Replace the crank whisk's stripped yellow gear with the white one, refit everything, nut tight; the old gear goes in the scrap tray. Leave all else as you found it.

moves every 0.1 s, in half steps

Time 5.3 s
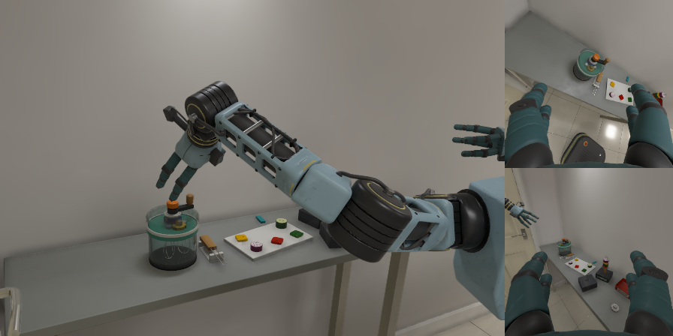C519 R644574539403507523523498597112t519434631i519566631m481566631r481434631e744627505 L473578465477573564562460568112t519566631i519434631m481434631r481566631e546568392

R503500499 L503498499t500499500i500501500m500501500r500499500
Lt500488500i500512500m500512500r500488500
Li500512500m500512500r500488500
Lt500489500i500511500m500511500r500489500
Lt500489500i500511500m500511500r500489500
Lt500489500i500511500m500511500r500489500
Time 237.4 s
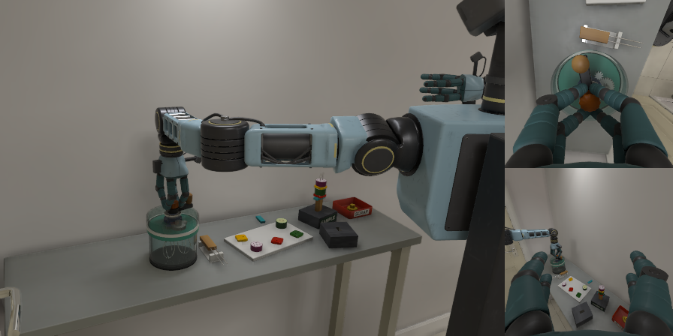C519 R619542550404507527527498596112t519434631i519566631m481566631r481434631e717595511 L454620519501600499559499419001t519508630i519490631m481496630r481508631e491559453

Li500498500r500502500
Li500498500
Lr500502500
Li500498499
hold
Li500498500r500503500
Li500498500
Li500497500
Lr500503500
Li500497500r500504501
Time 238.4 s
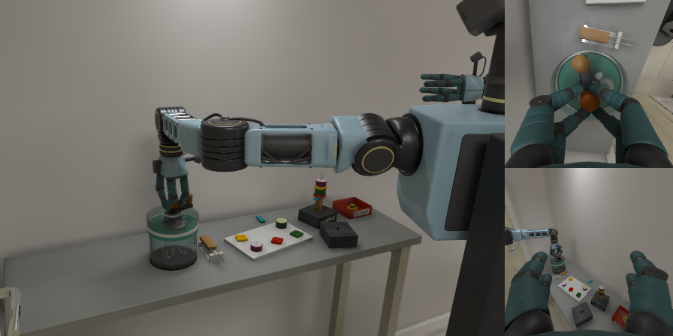C519 R619542550404507527527498596112t519434631i519566631m481566631r481434631e717595511 L454620519501600499559499419007t519508630i519485630m481496630r481512631e491559453

Li500496500r500504501
Lt500503499i500496500m500496501r500502499
Li500496501m500498500r500502500
Lt500503499i500497501m500498500r500502500
Lt499503499m500498500r500503500
Lt499503499m500498500
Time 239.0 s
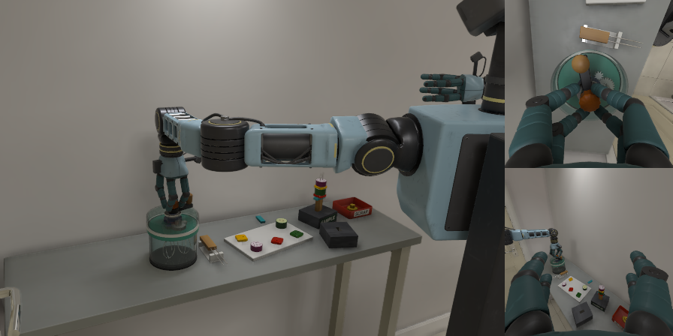C519 R619542550404507527527498596112t519434631i519566631m481566631r481434631e717595511 L454621519501600499559499419015t520511628i519480631m481494630r481516631e491559453

Lt499504500r500502500
Lt499506501m500497500r500503500
Lt500507502m500496501r500503500
Lm500496501r500503500
Lm500495502
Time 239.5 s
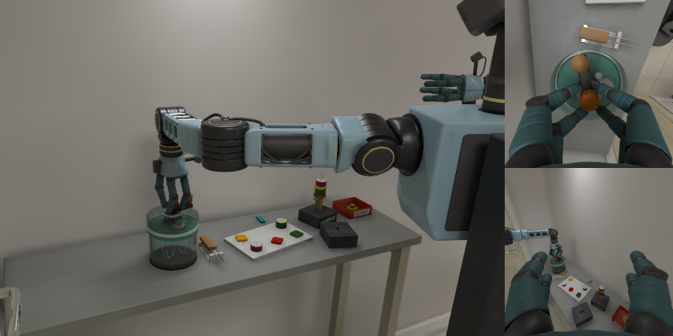C519 R619542550404507527527498596112t519434631i519566631m481566631r481434631e717595511 L454620519501600499559499419023t519519630i519480631m481492630r481520631e491559453

Lm500495502
Lm500495502
Lm500496501
Lm500497500
hold
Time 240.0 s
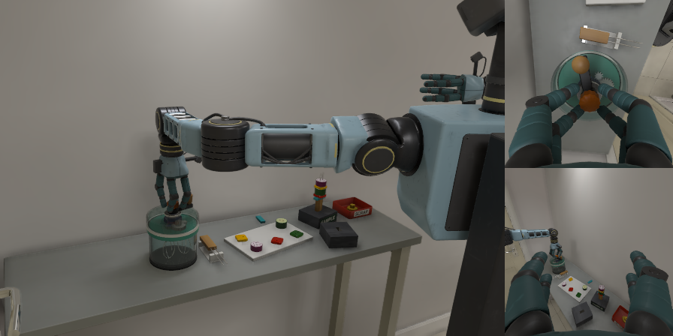C519 R619542550404507527527498596112t519434631i519566631m481566631r481434631e717595511 L454620519501600499559499419024t519520630i519480631m481486632r481521631e491560453

Lt500501501m500498500
L502500496m500498499
Lm500498499
L502500496m500498499
Lm500497500
Lm500496500
Lm500496500
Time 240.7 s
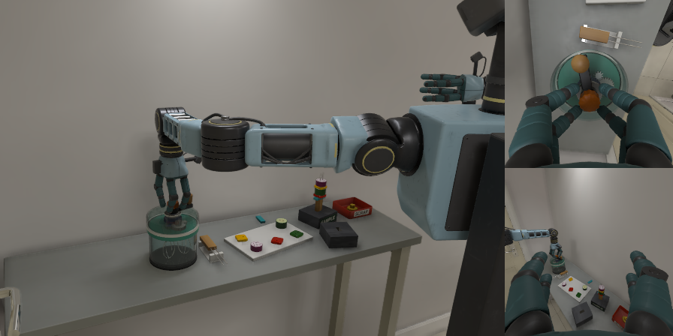C519 R619542550404507527527498596112t519434631i519566631m481566631r481434631e717595511 L454621519501600499559499419025t519521631i519480631m481482631r481521631e491560453

hold
L502492496t500506500i500494500m500493500r500506500
L504482497
L503468499501500503500
L503454499
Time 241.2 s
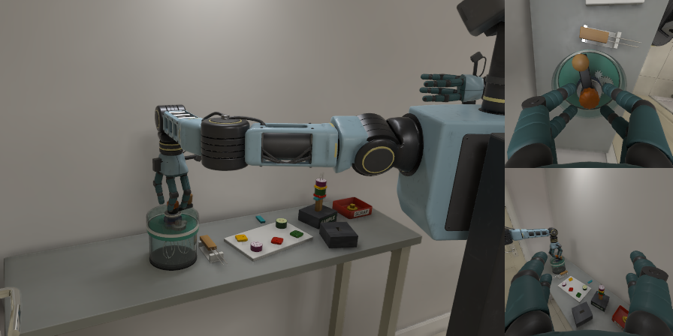C519 R619542550404507527527498596112t519434631i519566631m481566631r481434631e717595511 L454618519501600499559499419036t519526631i519474631m481474631r481526631e491559452

L504450497
L504456497502500501500
L504472497
hold
hold
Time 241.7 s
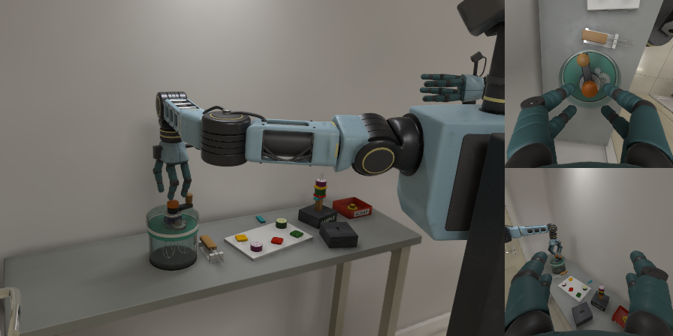C519 R619542550404507527527498596112t519434631i519566631m481566631r481434631e717595511 L454611519499600500559501419037t519527631i519474631m481474631r481527631e491556452

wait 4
L504498497
hold
hold
L504496497500490500500
L504494496500478500500
L505492494500466500500
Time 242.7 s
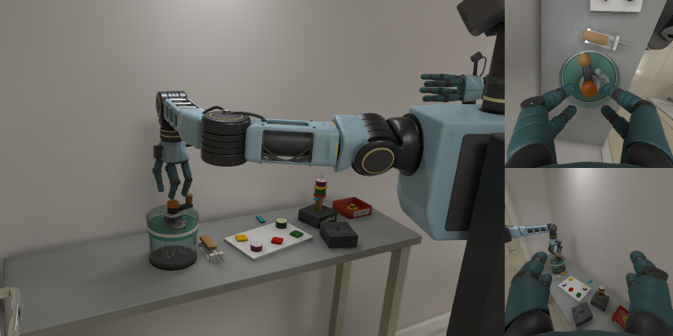C519 R619542550404507527527498596112t519434631i519566631m481566631r481434631e717595511 L454611519500600500565500424037t519527631i519474631m481474631r481527631e491556452

L506494492500458500500
L504494491500454500500
L504496491500452500500
L504498491500450500500
L506498492500450500500
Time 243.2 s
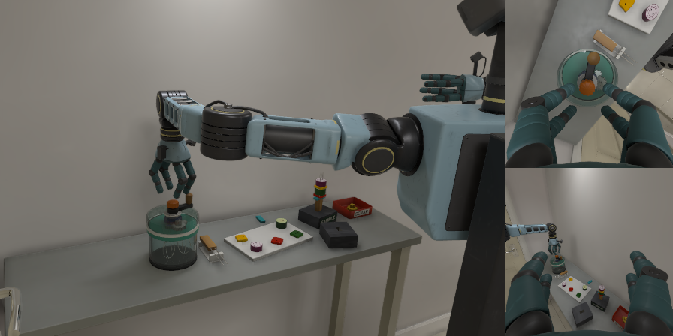C519 R619542550404507527527498596112t519434631i519566631m481566631r481434631e717595511 L455610518500600500587500451037t519527631i519474631m481474631r481527631e491553450

L506498492500452500500
L506498492500452500500
L504498491500452500500
L504498491500452500500
L506498492500452500500
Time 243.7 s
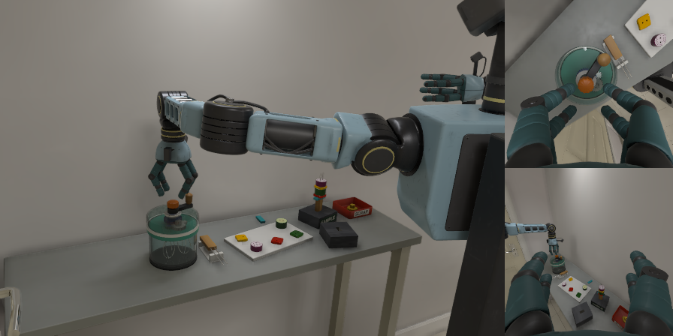C519 R619542550404507527527498596112t519434631i519566631m481566631r481434631e717595511 L456610517500600500599500485037t519527631i519474631m481474631r481527631e492550449

L506498492500452500500
L506498492500452500500
L506500492500452500500
L504500491502452501500
L504502491500454500500
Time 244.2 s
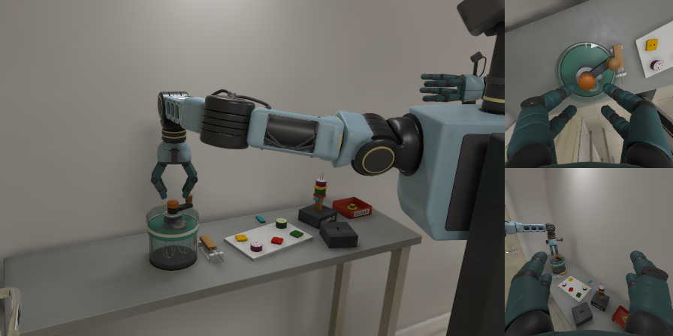C519 R619542550404507527527498596112t519434631i519566631m481566631r481434631e717595511 L456610515500600500598500521037t519527631i519474631m481474631r481527631e492548448

L504502493500460500500
L505502494500470500500
L504502496500482500500
hold
hold
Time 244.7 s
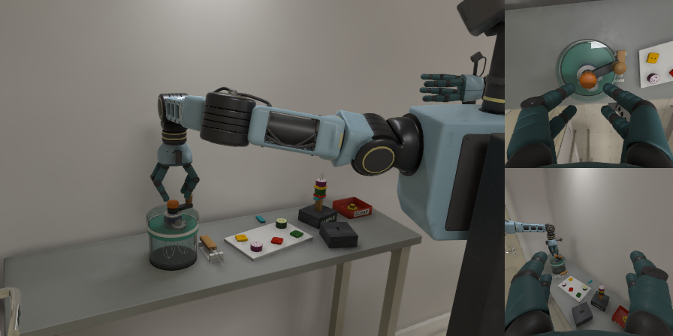C519 R619542550404507527527498596112t519434631i519566631m481566631r481434631e717595511 L457611515500600499593500538037t519527631i519474631m481474631r481527631e492546448

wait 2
L502506496
L502516496
L501530498502500501500
L501540498502498501500
L501536498
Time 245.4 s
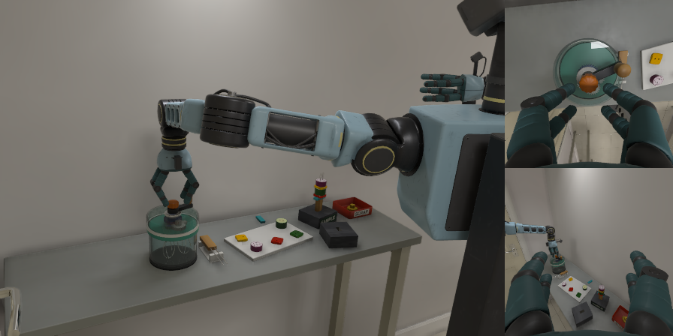C519 R619542550404507527527498596112t519434631i519566631m481566631r481434631e717595511 L456616515500600500592500538037t519527631i519474631m481474631r481527631e492547448

L502528496
hold
hold
hold
L503498499
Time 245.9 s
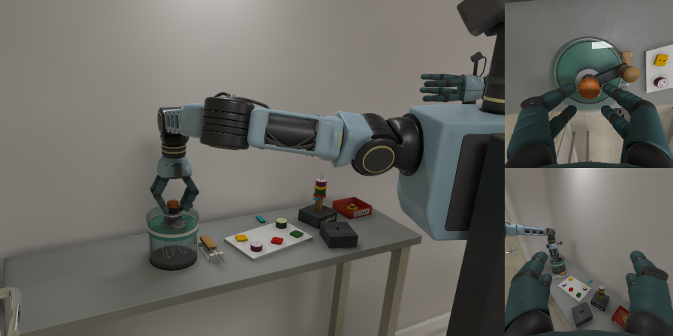C519 R619542550404507527527498596112t519434631i519566631m481566631r481434631e717595511 L456619515500600500592500539037t519527631i519474631m481474631r481527631e492548448

hold
hold
Lt500494500i500507500m500506500r500494500
Lt500488500i500513500m500512500r500488500
Lt500488500r500488500
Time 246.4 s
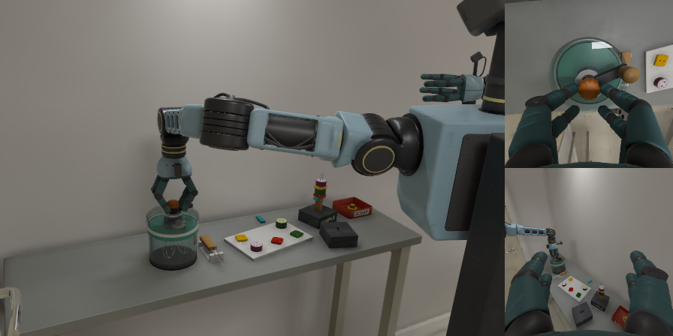C519 R619542550404507527527498596112t519434631i519566631m481566631r481434631e717595511 L456620515500600500592500539025t519521631i519479632m481480631r481520631e492549449

Lt500498499i500505498m500504499r500496499
Lt500486494i500524489m500519491r500481491
Lt500475486i500540474m500533478r500467478
Lt500469482i500546467m500537472r500463472
Li500544468m500527479r500473479
Lt499467482i500547466m500529478r500471478
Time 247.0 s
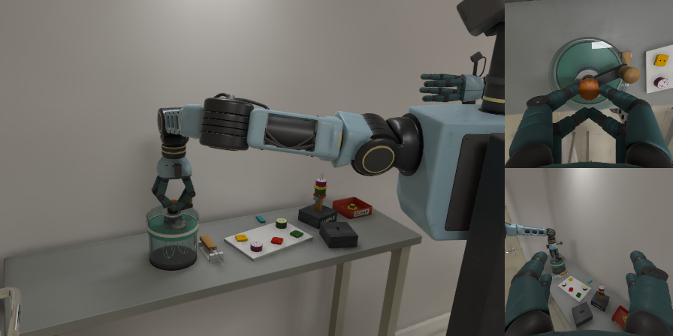C519 R619542550404507527527498596112t519434631i519566631m481566631r481434631e717595511 L456620515500600500592500539021t519519630i519481631m481495625r481505625e492549449

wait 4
L502494496
hold
hold
L502498496
L502506496
L502512496
L502518496
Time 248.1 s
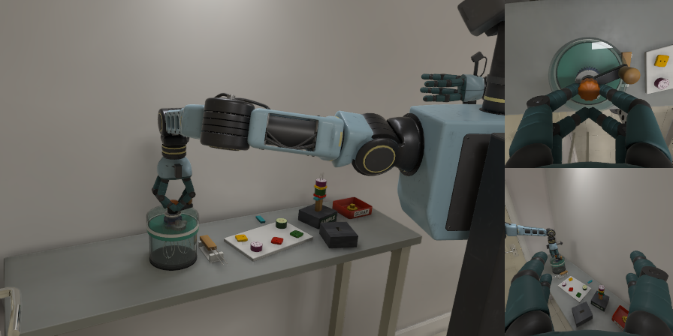C519 R619542550404507527527498596112t519434631i519566631m481566631r481434631e717595511 L456620515500600500592500539021t518519630i519481631m481495625r481505625e492549449

L502520496
L502516496
L500514496498504499500
L500512496498512499500
L498514495498518499500
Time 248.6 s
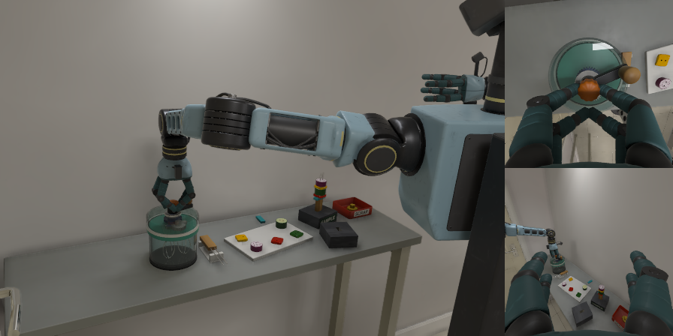C519 R619542550404507527527498596112t519434631i519566631m481566631r481434631e717595511 L456620515499600501593501536021t518519630i519481631m481495625r481505625e492549449

L498514495496522498500
L498512495496524498500
L497512496496526498500
L497514496499522497500t500468483i499547465
L498500499500496500500
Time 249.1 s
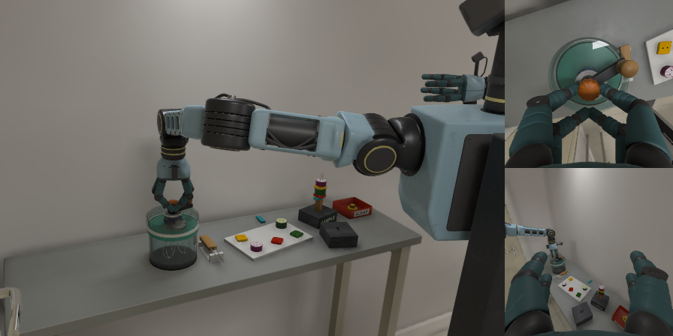C519 R619542550404507527527498596112t519434631i519566631m481566631r481434631e717595511 L455620515499600501597501522021t519519630i519481631m481495625r481505625e492549449

hold
L500502500
hold
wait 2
R501500498 L501508498
L501512498
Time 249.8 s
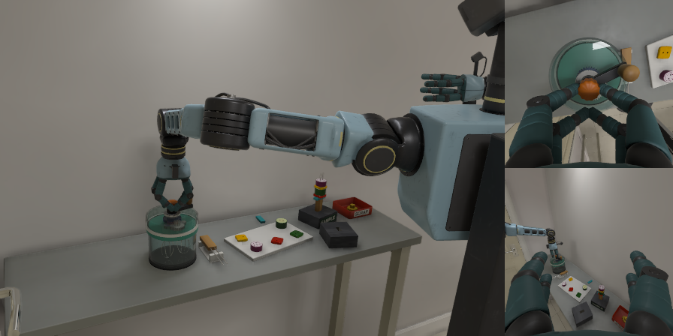C519 R619542550404507527527498596112t519434631i519566631m481566631r481434631e717595511 L455620515499600501596501527021t519519630i519481631m481495625r481505625e492549448

L501514498
L501516498
L501514498498508499500
L499514497498512499500
L499514497498516499500
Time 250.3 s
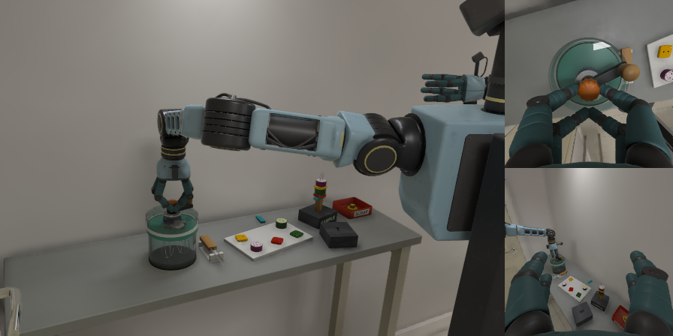C519 R619542550404507527527498596112t519434631i519566631m481566631r481434631e717595511 L455620515498600502597501525021t519518630i519481631m481495625r481505625e492549449

L499514497498518499500
L499516497498518499500
L499516497498518499500
hold
L498502499500496500500
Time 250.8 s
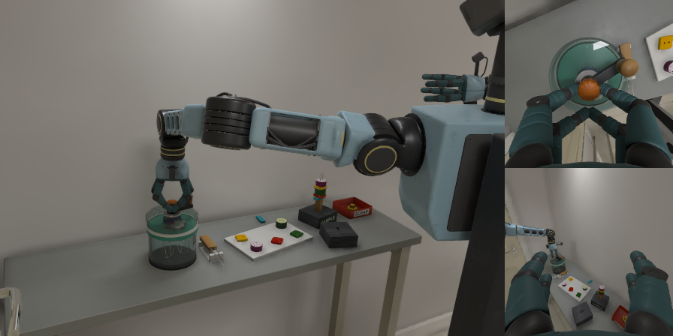C519 R619542550404507527527498596112t519434631i519566631m481566631r481434631e717595511 L455620515498600502599502515021t520519630i519481631m481495625r481505625e492549448

hold
L500502500
hold
hold
L501502498498500499500
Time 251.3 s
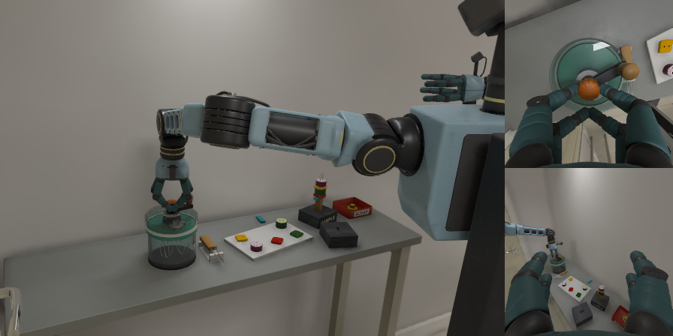C519 R619542550404507527527498596112t519434631i519566631m481566631r481434631e717595511 L454620515498600503598502518021t519519630i519481631m481495625r481505625e492548448

L503502499498498499500
L503500499500496500500
L503500499500496500500
hold
hold
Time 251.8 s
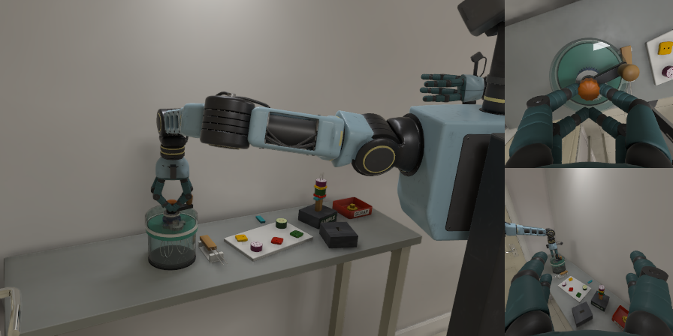C519 R619542550404507527527498596112t519434631i519566631m481566631r481434631e717595511 L455620515498600502598502521022t519519630i519481631m481495626r481505626e492548448

hold
Lt500483493i500528486m500516490r500484490
L501500498500500500500t501500500i500501500m500501500r500501500
Lt500502500i500498500m500498500r500502500
Lt500504500i500496500m500496500r500504500
Lt499506500i500494500m500488502r500511502
Lt499508501i500494500m500485504r500514504
Lt499504501i500496500m500486504r500514504
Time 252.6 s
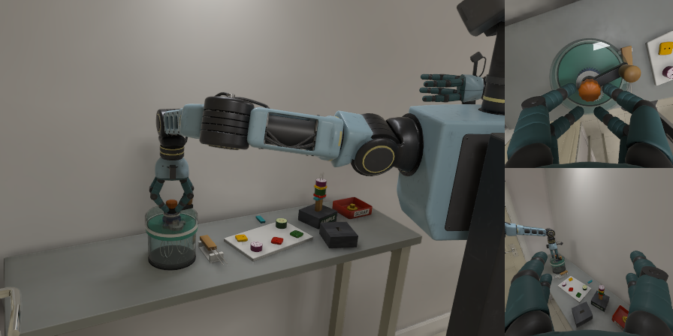C519 R619542550404507527527498596112t519434631i519566631m481566631r481434631e717595511 L454620515498600502598502521037t519528631i519474631m481483628r481517629e492548448

Lt500500501m500490503r500510503
Lm500493502r500507502
Lt500499500
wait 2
Lm500499500r500501500
hold
L504500497
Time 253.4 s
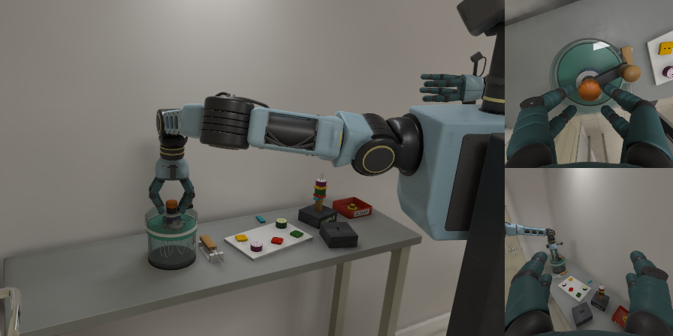C519 R619542550404507527527498596112t519434631i519566631m481566631r481434631e717595511 L454620515498600502598502521037t519527631i519473631m481474631r481526631e492548448

hold
hold
hold
L503486499t500506500i500494500m500494500r500506500
L503474499t500511500i500489500m500488500r500511500
L504452497
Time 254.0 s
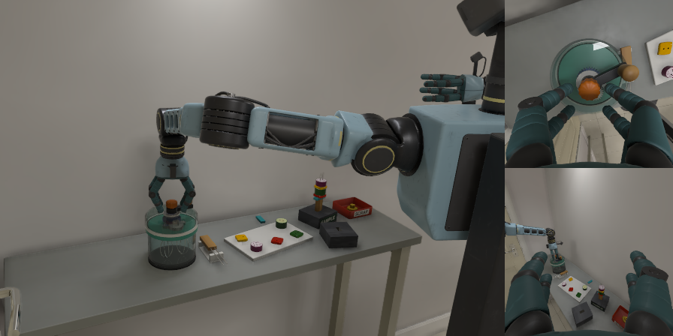C519 R619542550404507527527498596112t519434631i519566631m481566631r481434631e717595511 L454619515498600502598502521047t519532631i519469631m481469631r481531631e492548448

L504434496502500501500m500493500r500507500
L508412493504500506500
L514400489507500513500t500501500
L523398485512500521500
L532406480517500529500
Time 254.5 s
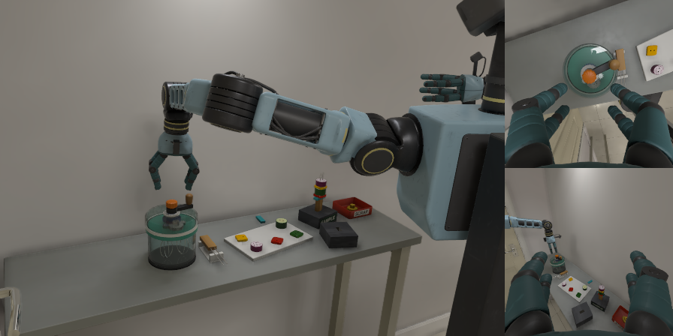C519 R619542550404507527527498596112t519434631i519566631m481566631r481434631e717595511 L456601514491599506597507521059t519538631i519462631m481462631r481537631e495536443

L537422476520500532500
L538440474521500535500
L538458474519500534500
L536470478520500532500
L530484481516500526500
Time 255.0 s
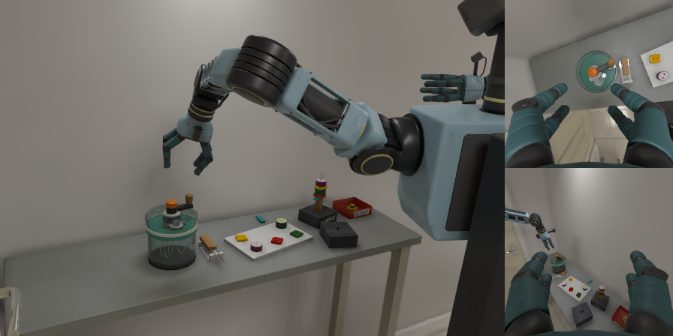C519 R619542550404507527527498596112t519434631i519566631m481566631r481434631e717595511 L463589510466592519593529524059t519538631i519462631m481462631r481538631e507521429

L522494487512500517500
hold
L506500496503500504500
hold
hold
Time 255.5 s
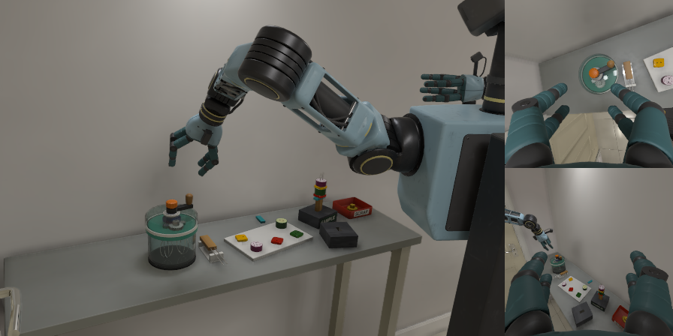C519 R619542550404507527527498596112t519434631i519566631m481566631r481434631e717595511 L465588509459588524590535526059t519538631i519462631m481462631r481538631e511518425

hold
hold
hold
hold
hold
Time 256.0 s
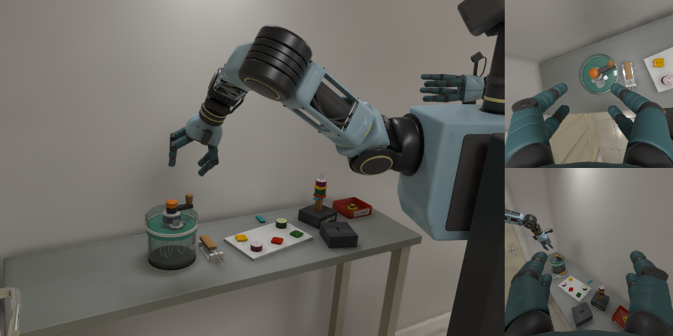C519 R619542550404507527527498596112t519434631i519566631m481566631r481434631e717595511 L465588509458588524590536526059t519538631i519462631m481462631r481538631e511518425

hold
hold
hold
hold
hold
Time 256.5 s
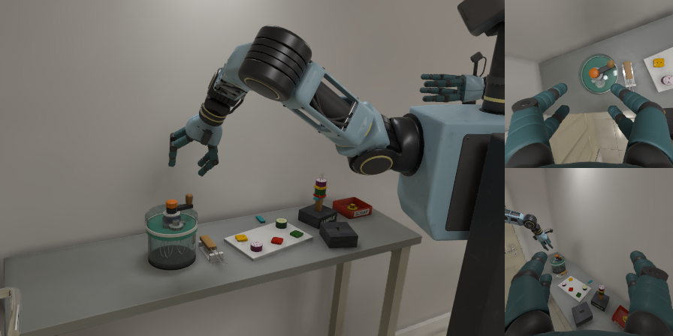C519 R619542550404507527527498596112t519434631i519566631m481566631r481434631e717595511 L465588509458588524590536526059t519538631i519462631m481462631r481538631e511518425

done
